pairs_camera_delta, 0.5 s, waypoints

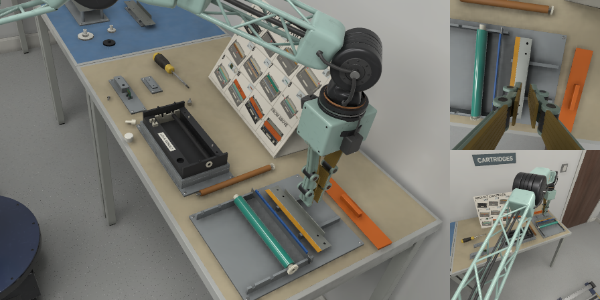R 193 95 1010, -10 74 67, 86 -28 43, 15. Base. Camera 818, 8 -75 -66

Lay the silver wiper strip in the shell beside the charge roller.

position x=-8 y=+36 z=+43 rotation rx=-0.5 ry=+0.5 rz=-0.6
